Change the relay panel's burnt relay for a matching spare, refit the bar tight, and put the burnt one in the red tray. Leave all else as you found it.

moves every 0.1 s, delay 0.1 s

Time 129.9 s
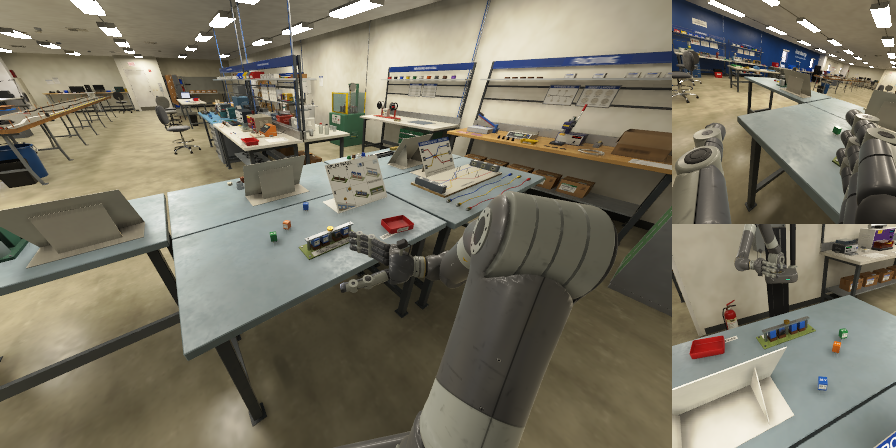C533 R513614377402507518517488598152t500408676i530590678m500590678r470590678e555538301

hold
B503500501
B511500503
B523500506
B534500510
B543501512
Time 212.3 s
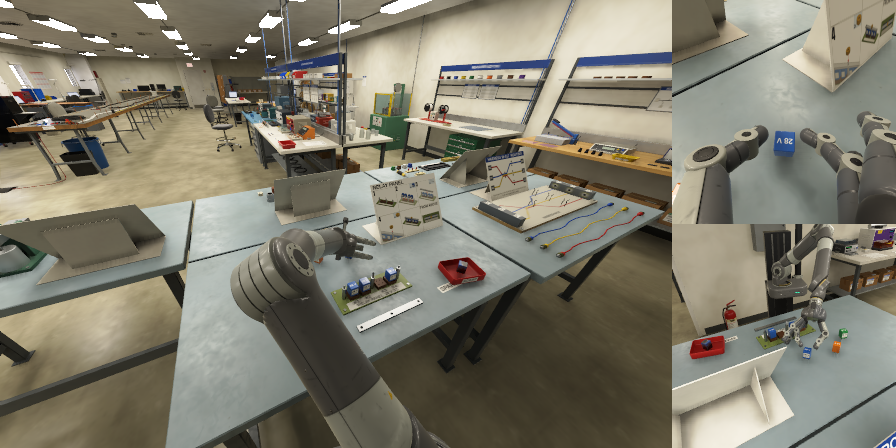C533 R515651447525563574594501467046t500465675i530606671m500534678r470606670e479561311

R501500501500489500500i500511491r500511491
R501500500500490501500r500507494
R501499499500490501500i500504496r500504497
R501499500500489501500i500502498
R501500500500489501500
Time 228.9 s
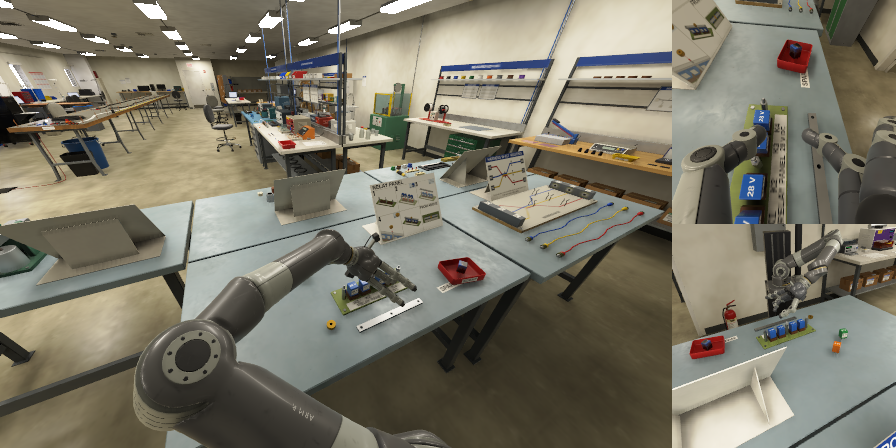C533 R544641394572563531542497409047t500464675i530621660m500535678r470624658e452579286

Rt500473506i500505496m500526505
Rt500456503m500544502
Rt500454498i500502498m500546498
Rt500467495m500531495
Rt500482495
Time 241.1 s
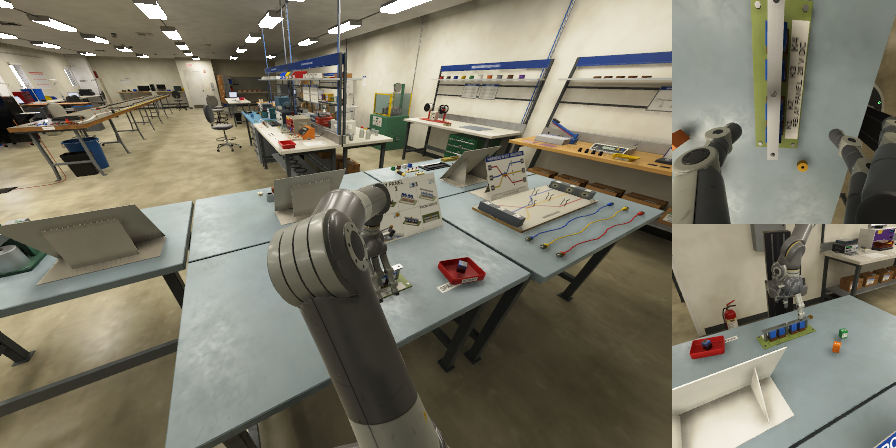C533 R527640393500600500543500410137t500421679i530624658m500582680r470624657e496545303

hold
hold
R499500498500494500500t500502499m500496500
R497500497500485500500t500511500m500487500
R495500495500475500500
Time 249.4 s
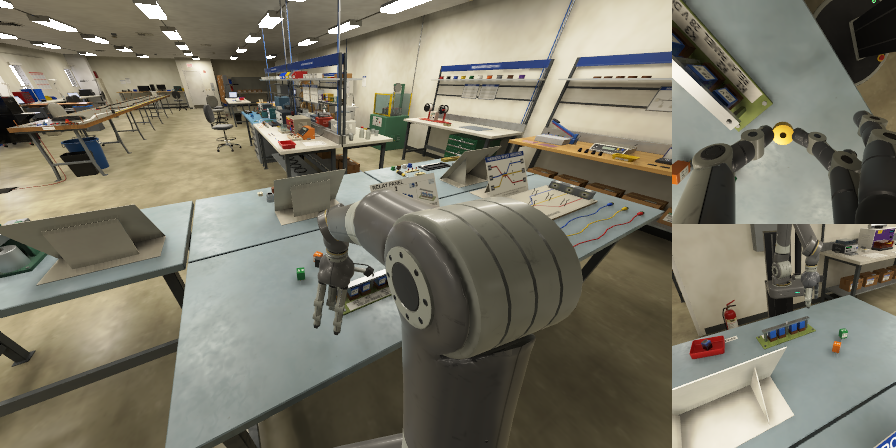C533 R503643370500600500470500405022t500475675i530598675m500520678r470596676e525531283

R516500517e507503513
R512500512e513502511
R513500513e514502511
R512500512e512502510
R511499511e512502509
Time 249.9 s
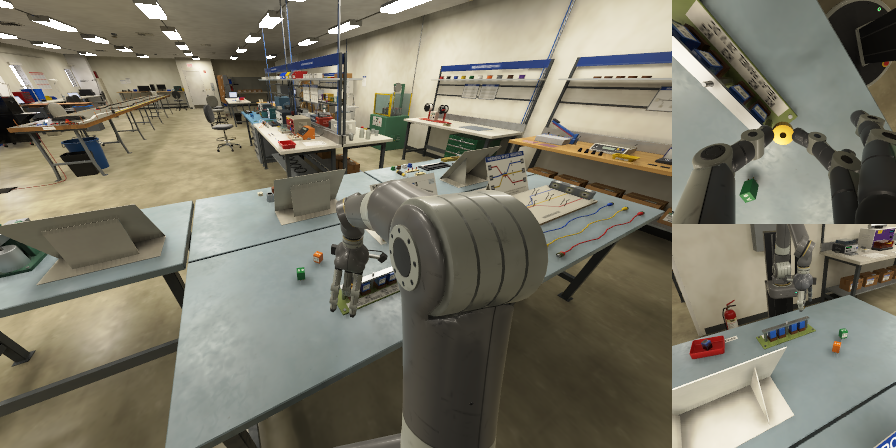C533 R513642380500600500470500405022t500475675i530595676m500520678r470594676e528532291

R512499512e513503510
R516500516e516504513
R518500518e519506515
R519500520e520507516
R521500522e522508518
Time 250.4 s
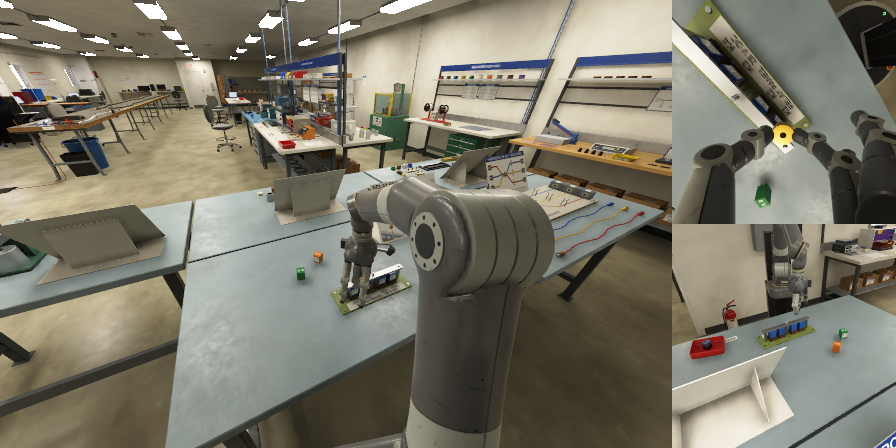C533 R521642388500600500470500405022t500475675i530595676m500520678r470594676e537534298

R526500527e529512522
R529501529e533515523
R522506521e526514518
R511508511
R503505504501500500500
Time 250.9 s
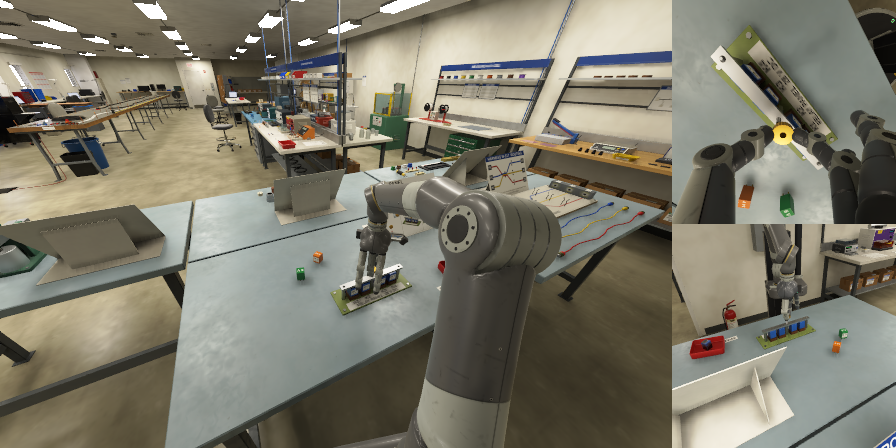C533 R534643401500600499470499405022t500475675i530595676m500520678r470594676e551541309

hold
hold
hold
hold
R499502499
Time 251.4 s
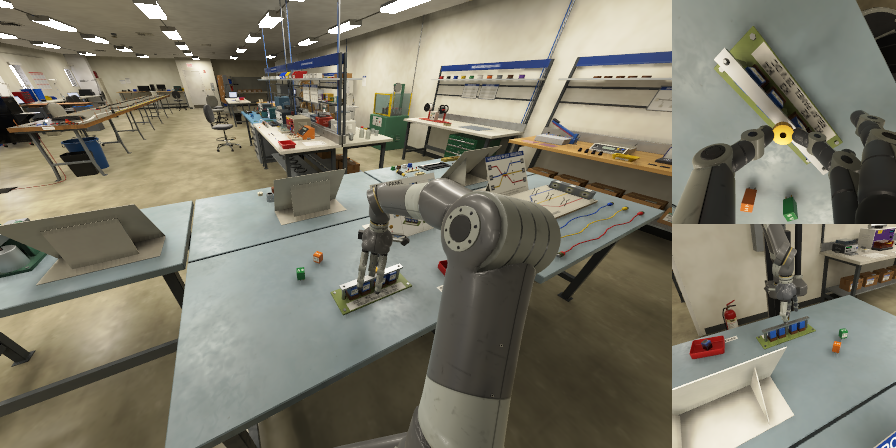C533 R535644402500600500470500405022t500475675i530595676m500520678r470594676e552542310

R499504499
R500505499
R500504500
R500504500
R500504500
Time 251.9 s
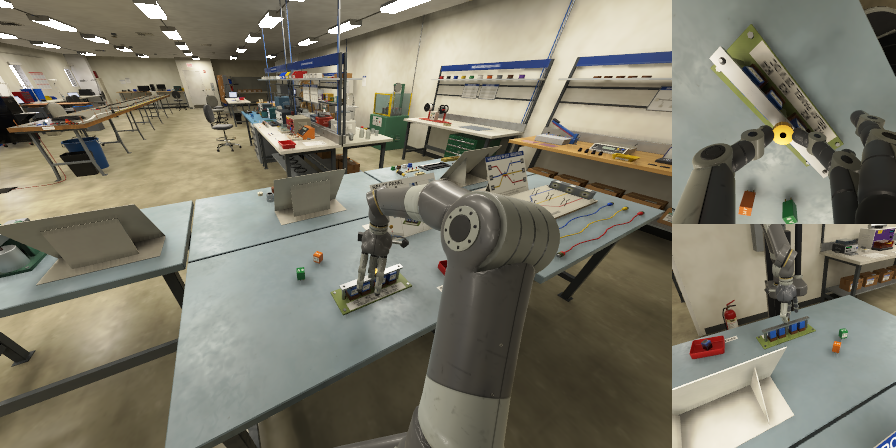C533 R535646402500600500470500405022t500475675i530595676m500520678r470594676e552542311

R500505500
R500504500
hold
R500500500
hold
hold
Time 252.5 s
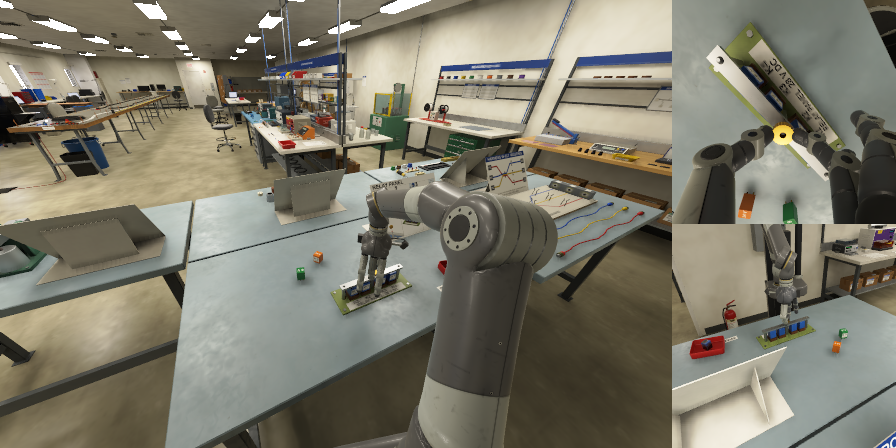C533 R535647402500600500470500405022t500475675i530595676m500520678r470594676e552543311

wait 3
R500500500500505500500
R500501500500512500500
R500501500500522500500
R500501500500531500500
R499501500500540500500
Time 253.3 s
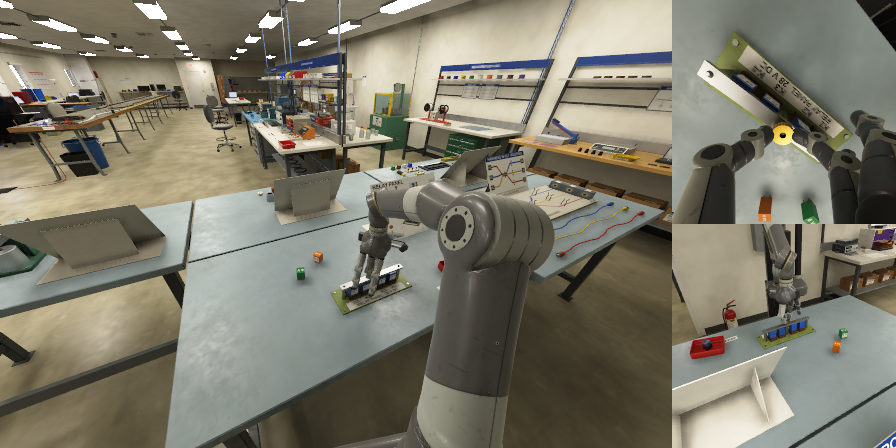C533 R535648402500600500447500415022t500475675i530595676m500520678r470594676e551542311

R499501500500547500500
R499501500500551500500
R499501500500552500500
R499501500500552500500
R499501500500551500500
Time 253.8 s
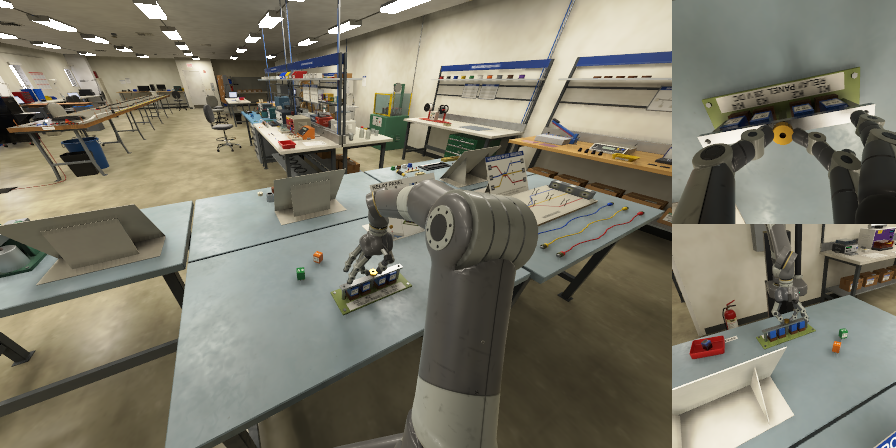C533 R535648402500600500400500491022t500475675i530595676m500520678r470594676e546541311

R499501500500551500500
R499501499500552500500
R499501499500552500500
R499501500500551501500
R499501500500551501500
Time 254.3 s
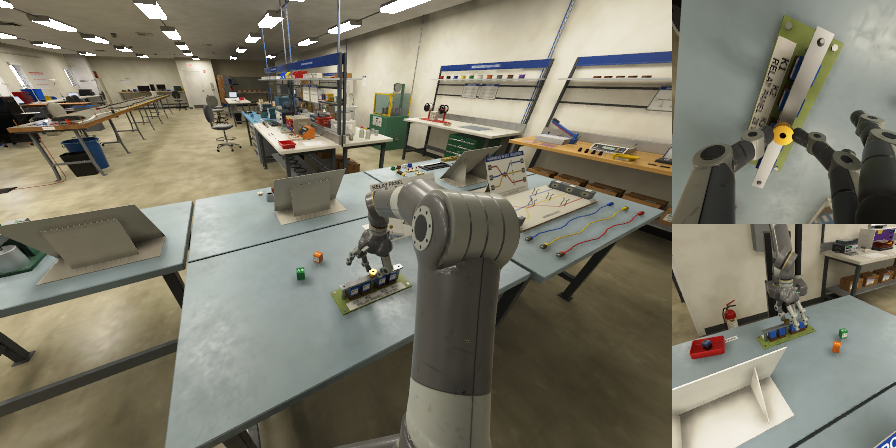C533 R535648403500600500438500578022t500475675i530595676m500520678r470594676e541541311

R499501499500551500500
R499501499500551500500
R499501500500552500500
R499501500500552500500
R499501500500551500500
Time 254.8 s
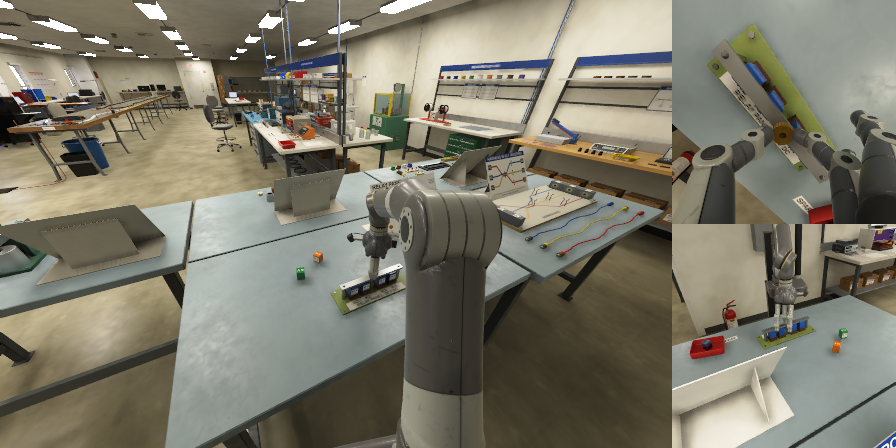C533 R535648403500600500532500595022t500475675i530595676m500520678r470594676e536541311

R499501499500551500500
R499501500500551500500
R499501500500551500500
R499501500500552500500
R499501500500552500500
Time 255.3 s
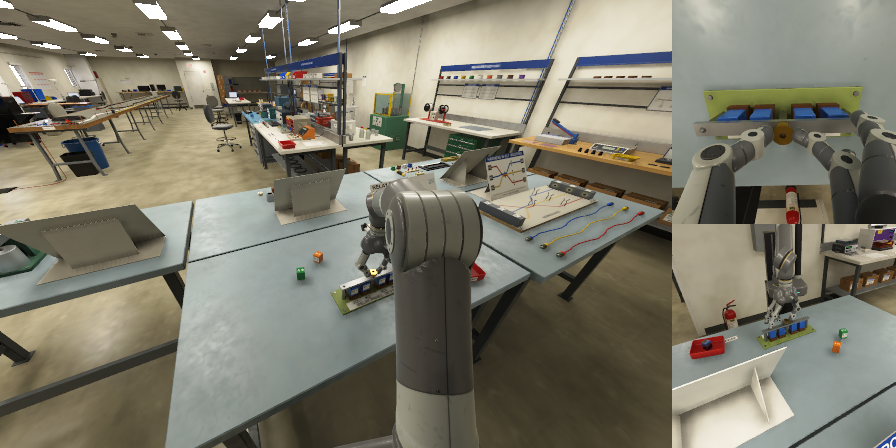C533 R536648402500600500597500526022t500475675i530595676m500520678r470594676e531541311

R499501500501551500500
R499501500501551500500e494500499
R499501500500552500500
R499501500500551500500
R499501500500551500500
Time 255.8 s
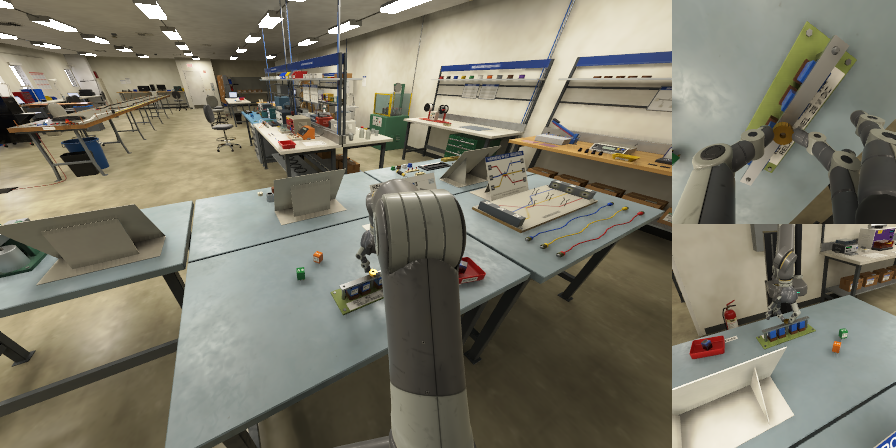C533 R535648402500600500574500433022t500475675i530595676m500520678r470594676e526541311

R499501500500552500500
R499501500500552500500
R499501500500551500500
R499501500500549500500
R500501500500537500500
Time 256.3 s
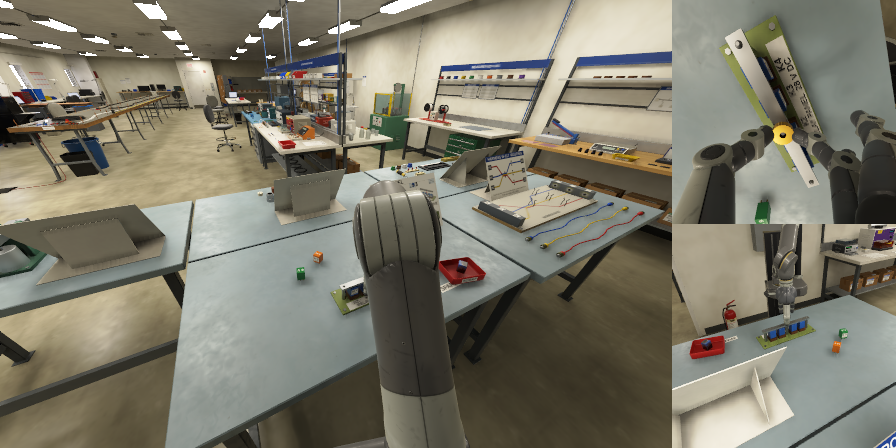C533 R535648402500600500486500401022t500475675i530595676m500520678r470594676e520542311

R500502500500523500500
R500502499500517500500e482506503
R500502499500517500500e467511505
R499502499499517499500e460516506
R500502499499516500500e459521508
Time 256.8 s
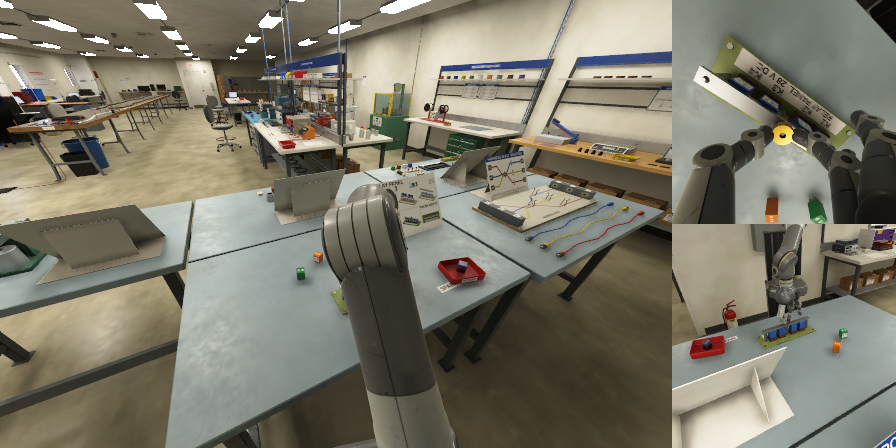C533 R535648402500600500444500417022t500475675i530595676m500520678r470594676e510545312

R500502499500519500500e453529510
R500502499500522499500e450536512
R500501500500515499500e465529510
R500501500500506500500
hold
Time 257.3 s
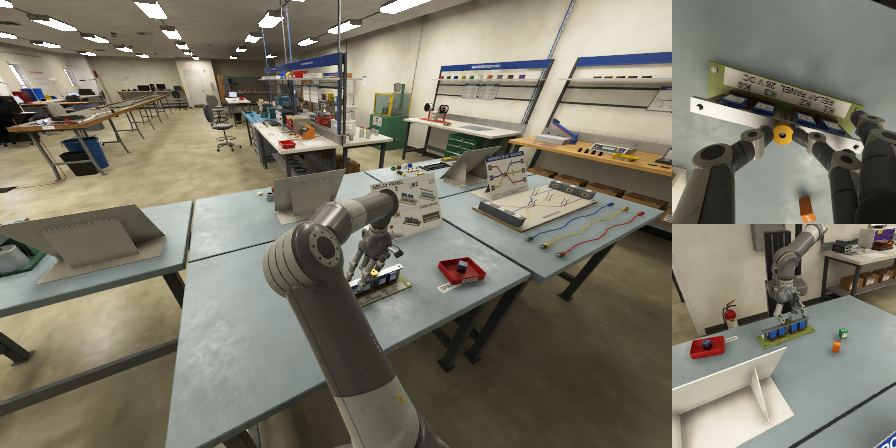C533 R535648402500600500421500439022t500474675i530595676m500520678r470594676e488559317

hold
R500502499500499500500t500507498m500490497e497503501
R500502499500497500500t500501500m500498500e495505502
R500501499500493500500t500499500m500501500
R500501500499486500500t500498500m500502500
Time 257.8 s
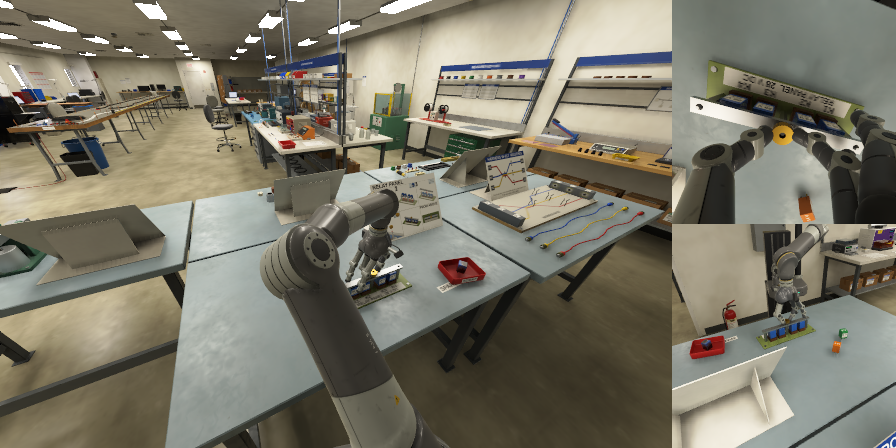C533 R535648402500600500423500437024t500473676i530595676m500520678r470594676e486561318

R500501500499470500500t500497500m500504500
R500501500500454500500t500496500i500505497m500507500r500506497
R500499500501447500500t500495500i500516492m500507500r500517491
R501499500500447500500t500497500i500517491m500504500r500520488
R500500500500447500500t500501500i500516490r500516490
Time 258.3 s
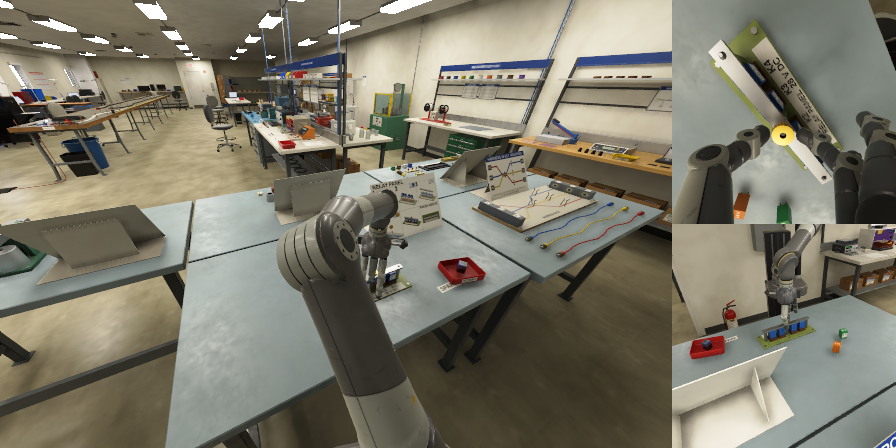C533 R535648402500600500485500401036t500468676i530605671m500528678r470605671e494554316

R500500500500447500500t500502500i500513490r500514489
R500499500500447500500i500512491r500510492
R500499500500447500500r500507494
R500499500500447501500i500504496r500504497
R500499500500447501500
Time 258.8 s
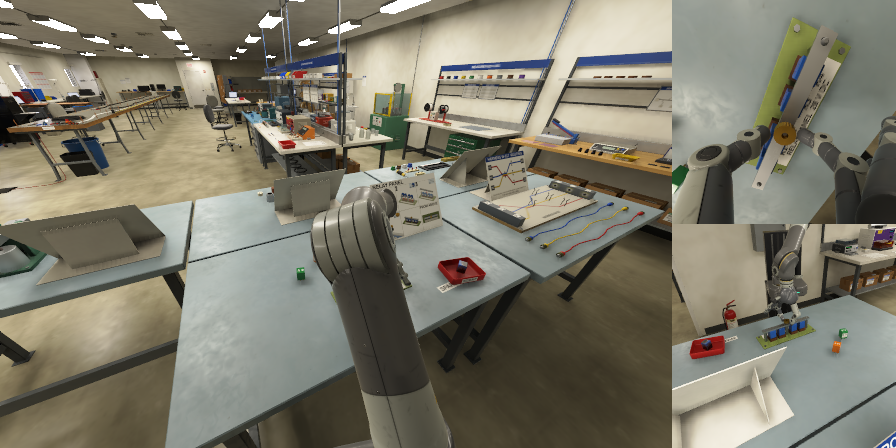C533 R535648402501600500577499436036t500469676i530623658m500528678r470623658e507546313

R500500500500447500500i500501499r500501499
R500500500500447500500
R500499500500447500500
R501499500500447500500
R500500500500447500500
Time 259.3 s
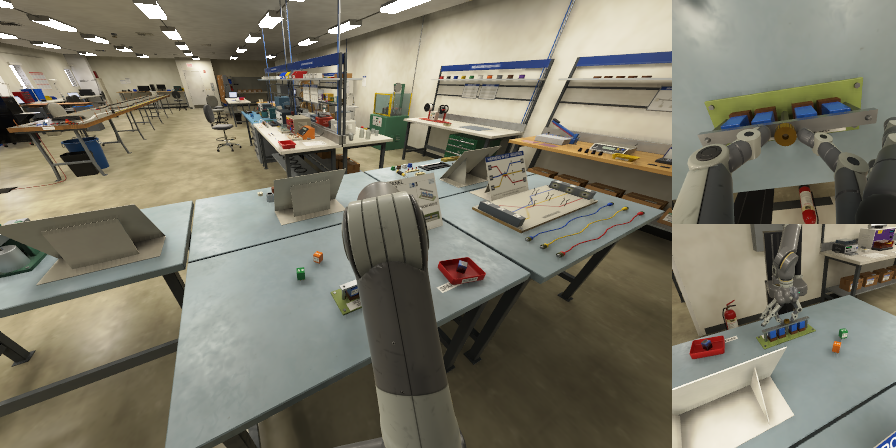C533 R535648402500600500594500533036t500470676i530625657m500528678r470624657e516543312

R500500500500447501500
R501500500500448500500
R501500500500449500500
R499500500499450500500
R500499500500450500500
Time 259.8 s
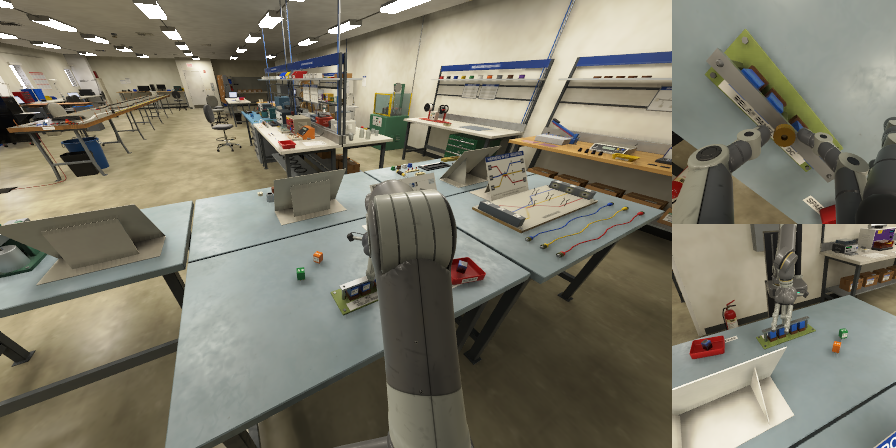C533 R535648402500600500522500598036t500470676i530625657m500528678r470625657e524541311

R500499500500449500500
R501500500500449500500
R500500501500450500500
R500500500500450500500
R500500500500449500500
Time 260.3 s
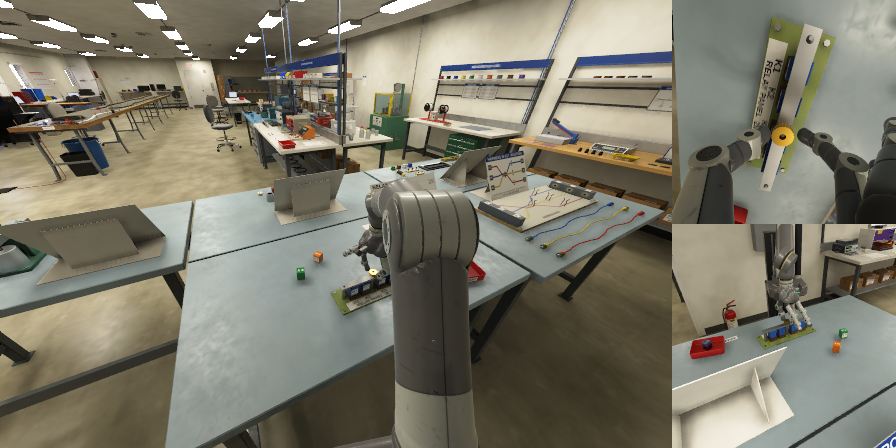C533 R535648402500600500432500573036t500470676i530624657m500528678r470625657e530541311

R500500500500449500500
R501500500500450500500
R500499500499450500500
R500499500500449500500
R500500501500449500500e505500500
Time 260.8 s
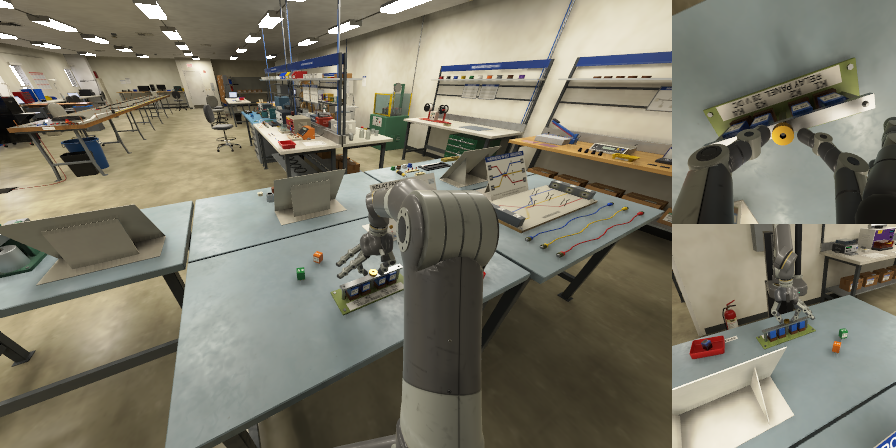C533 R535648402500600500401500484036t500470676i530624657m500528678r470625657e535541311

R501500500500450500500
R500500500500450500500
R500500500500454500500
R500500500500469500500
R500501500500483500500e510502501
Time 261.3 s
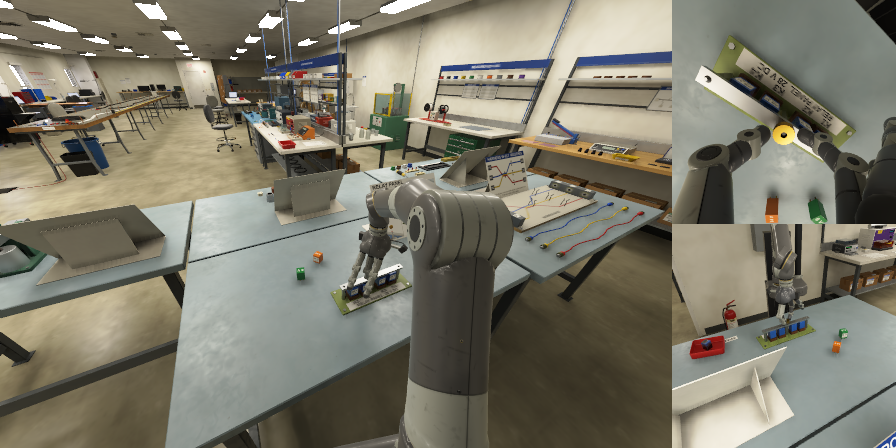C533 R535648402500600500452500412036t500470676i530624657m500528678r470625657e539541311

R500501500500489500500e521503501
R501500500500490500500e530505502
R500499500500493500500e524504501
R500499500500497500500
hold
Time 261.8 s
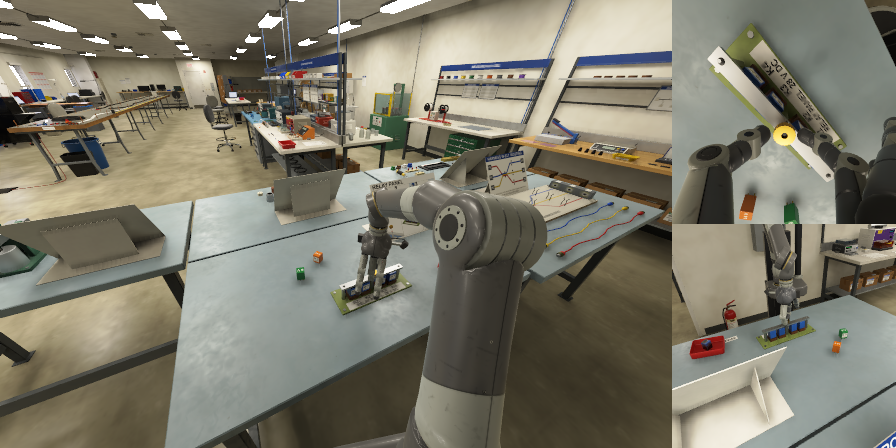C533 R535648402500600500470500405036t500470676i530624657m500528678r470625657e549542312

hold
Rt500502500m500498500
Rt500505500m500494500
R500500500500501500500t500505500
R500500500500502500500t500505500m500494500
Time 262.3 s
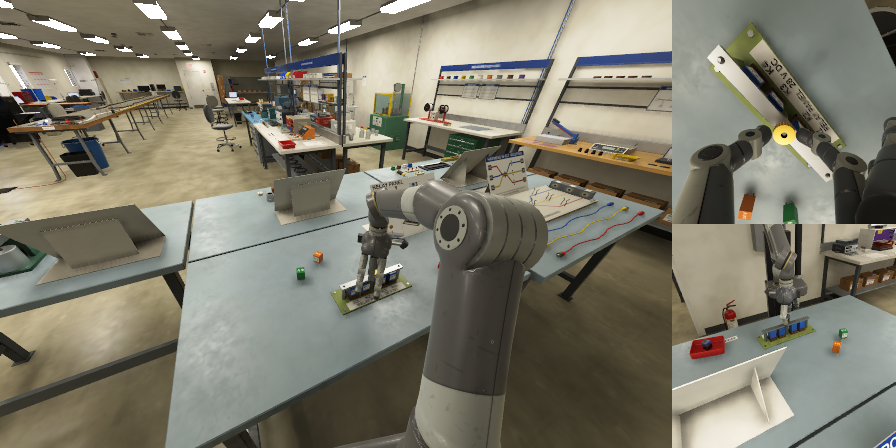C533 R535648402500600500470500405030t500472676i530624657m500525678r470625657e550542312

R500500500500502500500t500505500m500499500
R500500500500504500500t500501500m500498499
R500500500500510500500t500505498i500498502m500490496r500498502
R500500500500518500500t500509496i500493506m500482493r500494505
R500500500500532500500t500513495i500493506m500478492r500493506
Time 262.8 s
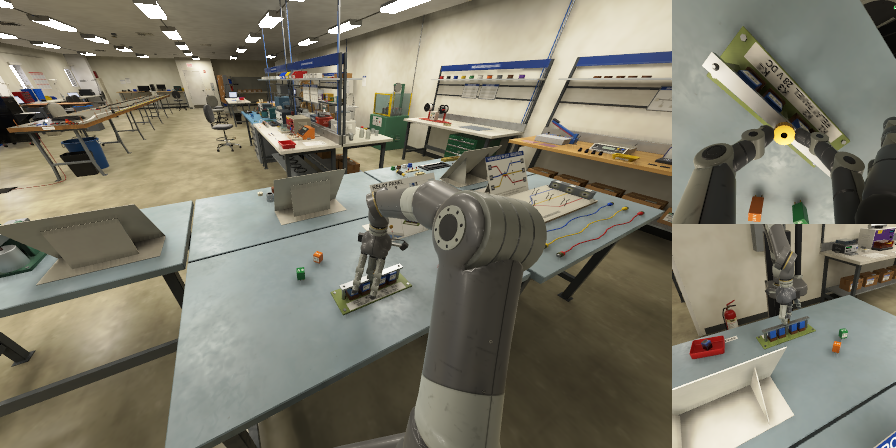C533 R535648402500600500458500409024t500475676i530624658m500523678r470624658e549542312

R500499500500544500500i500492506r500492506
R500499500500550500500i500492506r500492506
R500499500500551500500i500492506r500492506
R500499500500550500500i500492505r500492505
R500499500500550500500i500492505r500492505
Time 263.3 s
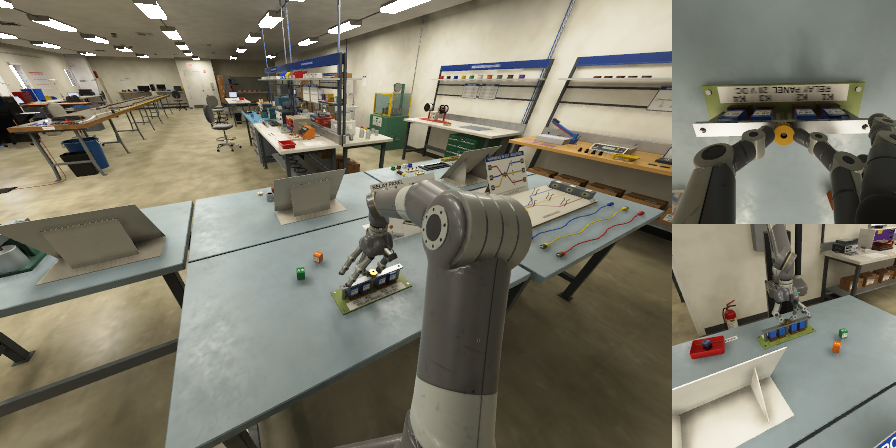C533 R535648402500600500404500473023t500476675i530612667m500522678r470612667e545542312

R499499500500550500500i500492505r500492505
R499499500500550500500i500492505r500492505
R499499500500550500500i500493504r500492504
R499499500500550499500m500481493r500493504
R499499500500550499500r500494503
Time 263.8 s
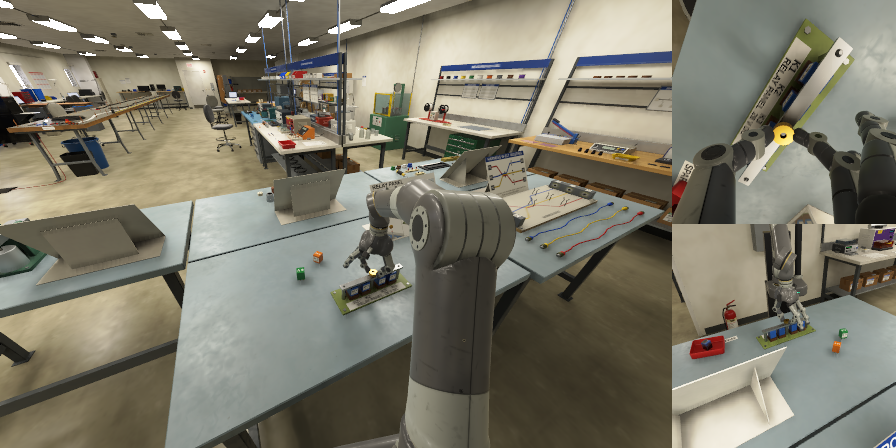C533 R535648402500600500423500564022t500475675i530600674m500521678r470600674e540541312

R499499500500550500500
R499499500501550500500i500498501
R499499500501550500500
R498499500500550500500
R498499500500550500500
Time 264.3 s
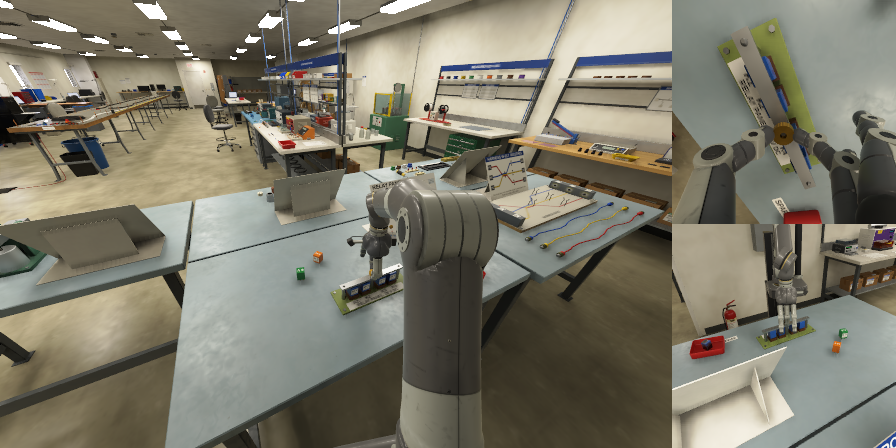C533 R535648402500600500509500600023t500475675i530598675m500521678r470595676e535541311

R498499500500550500500
R498499500500550500500
R498499501500550500500
R498499501501550500500
R498499501501550500500
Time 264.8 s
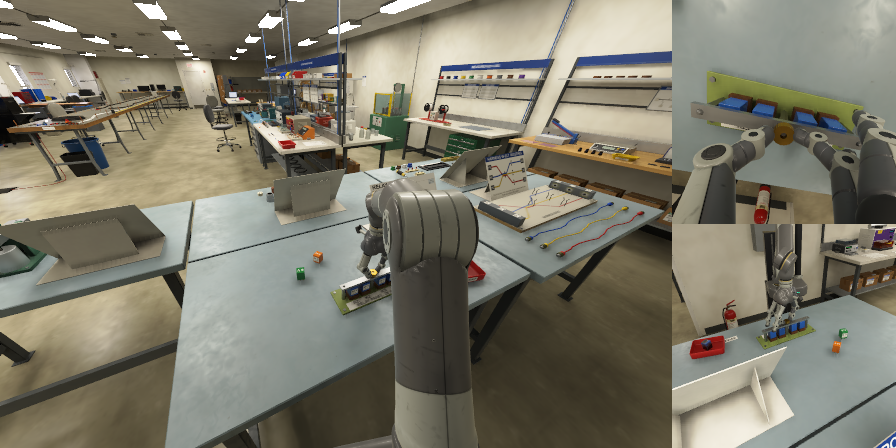C533 R535648402500600499587500549023t500475675i530597676m500521678r470595676e530541312

R499499501500550500500
R499500501500550500500
R499499501500552500500
R499499501500553500500
R499500502501552500500
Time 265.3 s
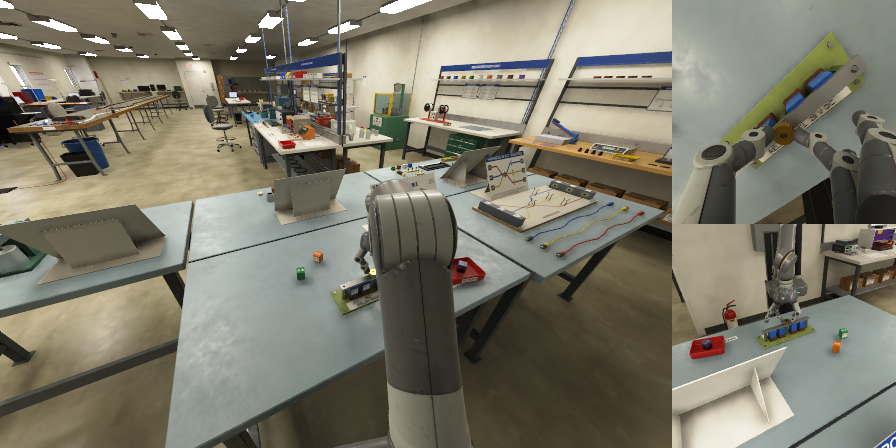C533 R535648402500600499589500455023t500476675i530597676m500522678r470595676e524542312

R499499501501552500500
R499499501500553500500
R500500501500553500500
R500499501500553500500e489503501
R500499501500551500500
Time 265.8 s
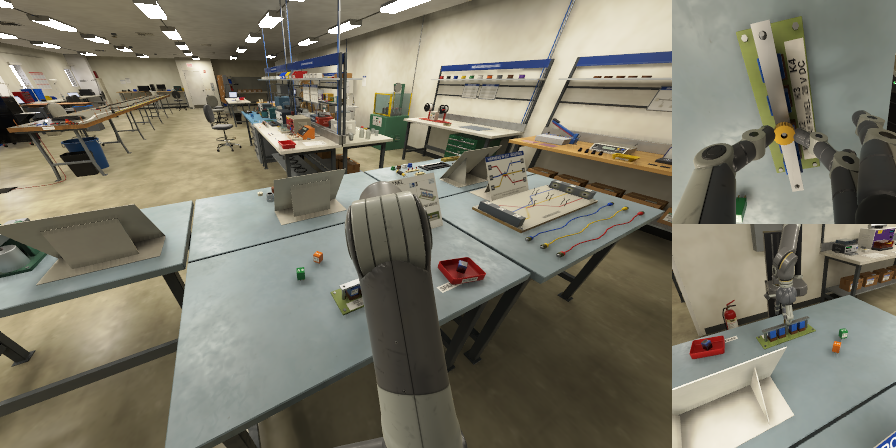C533 R535648402500600500509500400023t500476675i530597676m500522678r470595676e518543312

R500500501500540499500
R500499500500527499500
R500500500500521500500
R500500500500520500500e476509504
R500500500500519500500e458518506
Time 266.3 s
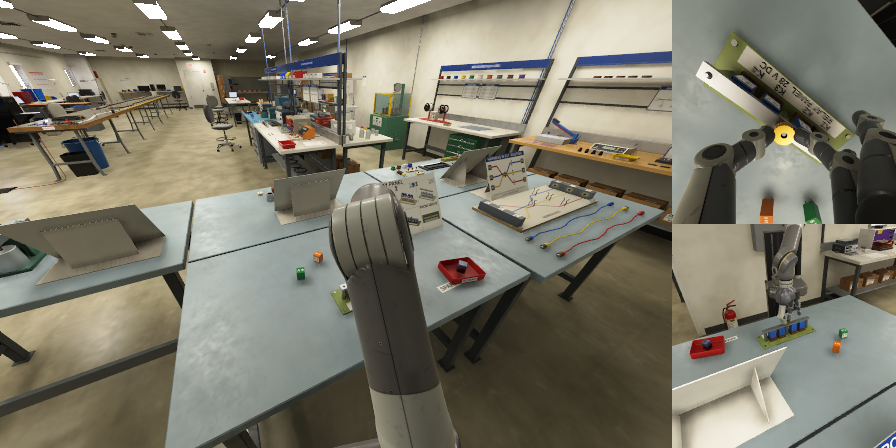C533 R535648402500600500448499415022t500476675i530597676m500522678r470595676e512545313

R500500500500520499500e450527509
R500500500500523500500e448536512
R500500500500519500500e460532510
R500499500
hold
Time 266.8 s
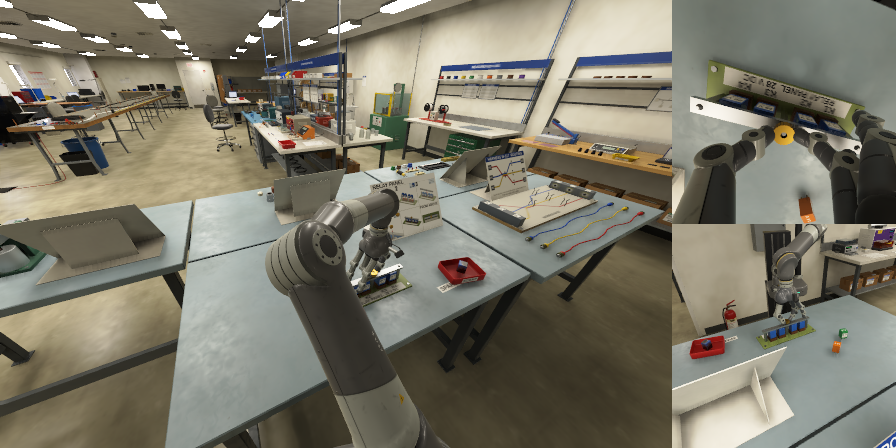C533 R535648402500600500421500439022t500476675i530597676m500522678r470595676e489559318

hold
Rt500509497m500485495e495503500
R500499500500498499500t500503499m500495498e494505501
R500500500500494499500t500499500m500501500e497502500
R500500500500487500500t500498500m500502500
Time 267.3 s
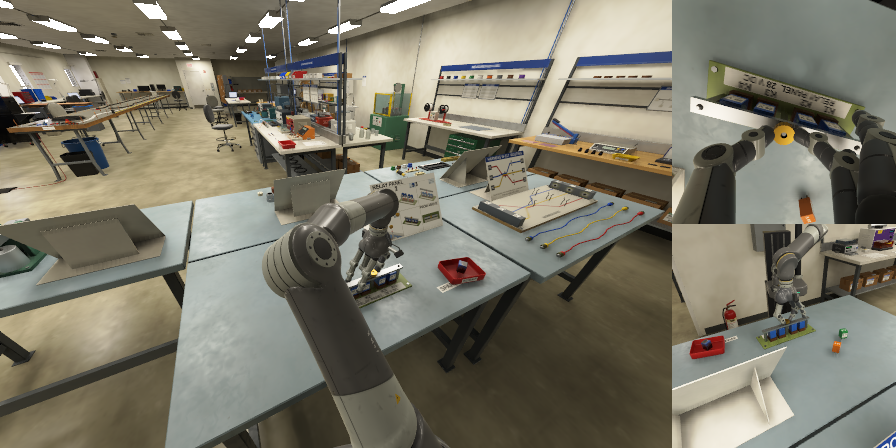C533 R535648402500600500423500436024t500475676i530597676m500522678r470595676e487561318

R500500500500470501500t500497500m500503500
R500500500500454500500t500496500m500504500
R500499500500447500500t500495500i500513492m500504500r500514492
R500499499500447500500t500497500i500520488r500519489
R501499500500447500500i500520487r500520488
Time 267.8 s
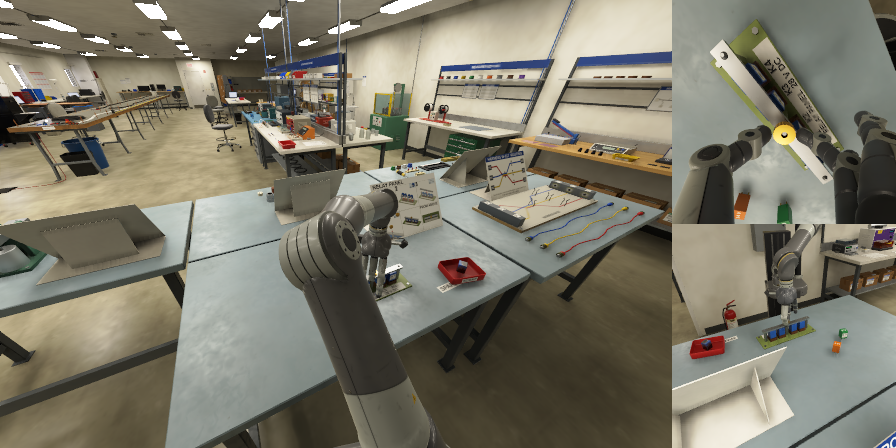C533 R535648402500600499485499401034t500470676i530603672m500527678r470602673e495554316

R500500500500447500500i500514489r500517488
R500500500500447501500r500511491
R500500500500447501500i500508493r500507494
R500499500500447500500i500509492
R500499500500447500500r500502498
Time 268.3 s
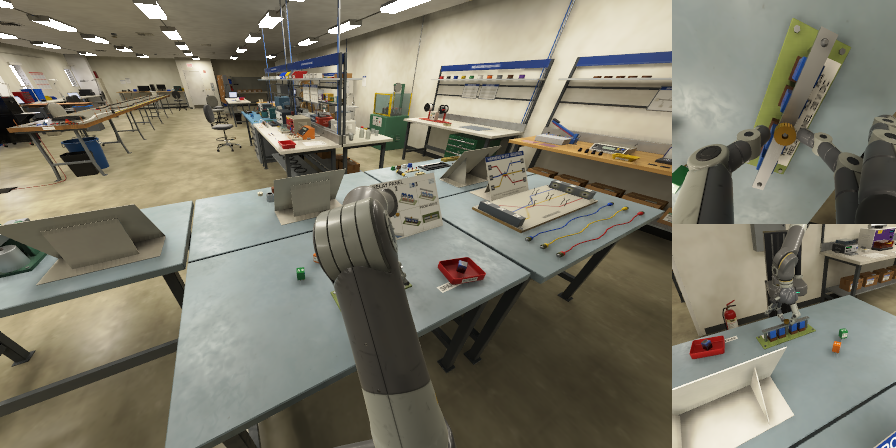C533 R535648402500600500577500436035t500470676i530619662m500528678r470623658e507547314

R500500500500447501500i500504496
R501500500500447501500i500503497
R500500499500447500500i500503497
R500499499500447500500i500504496
R500500500500447500500
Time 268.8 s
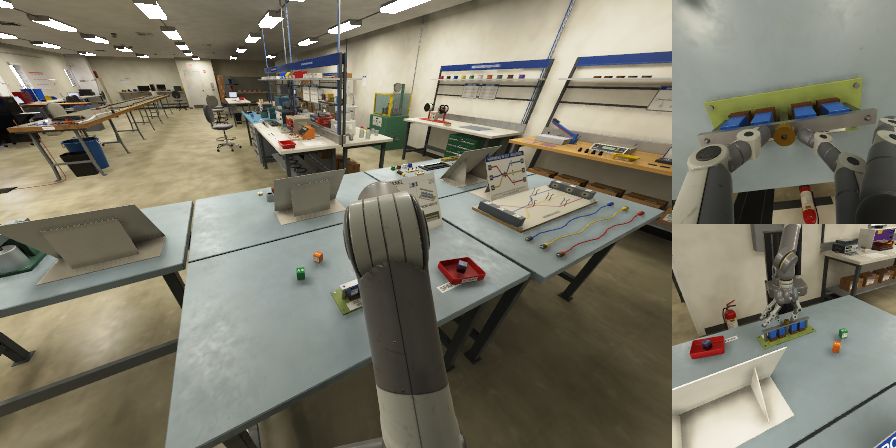C533 R535648402500600500594500533035t500470676i530622660m500528678r470624657e517543312

R500500501500447500500
R500500500500448500500
R500499500500449501500
R500499499500449501500
R500500500500449500500
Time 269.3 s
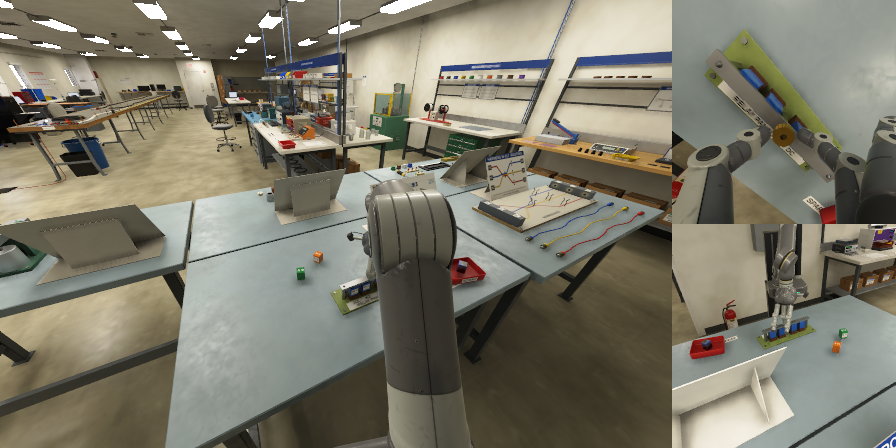C533 R535648403500600500522500597035t500470676i530622660m500528678r470624657e524542312

R500500500500450500500
R500500500500450500500
R501500500500449500500
R500500500500449500500
R500500500500450500500
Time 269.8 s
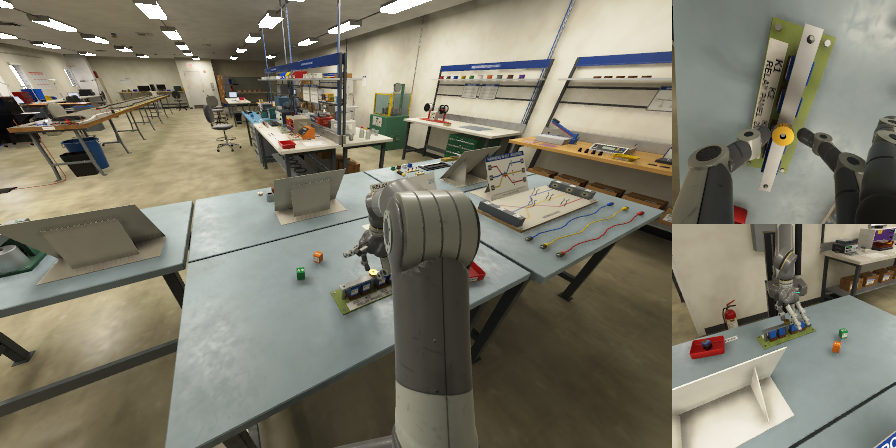C533 R535648402500600500431500573035t500470676i530622660m500528678r470624657e530541311

R500500500500450500500
R501500500500449500500e505500500
R500500500500449500500
R500500500500450500500
R500500500500450500500
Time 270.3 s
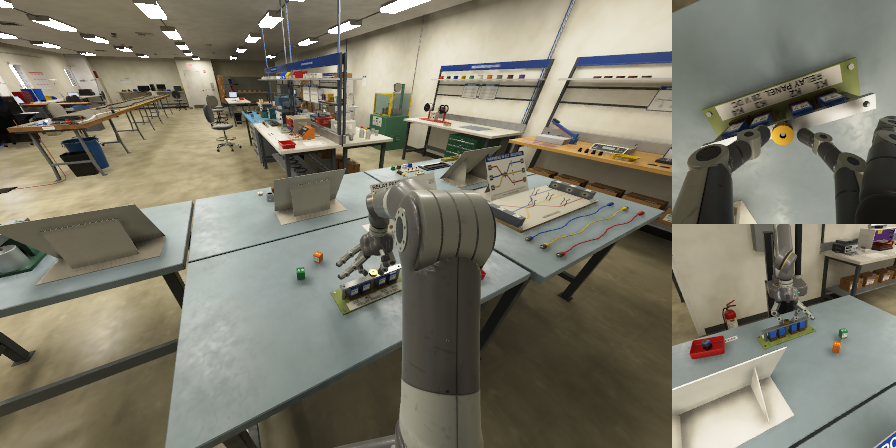C533 R535648402500600500401500483035t500470676i530622660m500528678r470624657e534541311

R500500500500449500500
R500500500500449500500
R500500500500455500500
R500500500500470500500
R500500500500483500500e509501501
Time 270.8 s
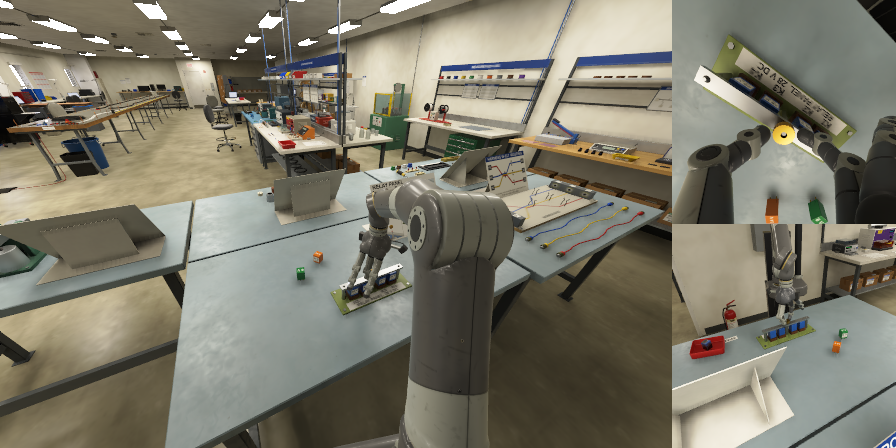C533 R535648402500600500452500412035t500470676i530622660m500528678r470624657e539541311

R500500500500488500500e520503501
R501500500500489500500e529505502
R501500500500493500500e523504501
R500499500
hold
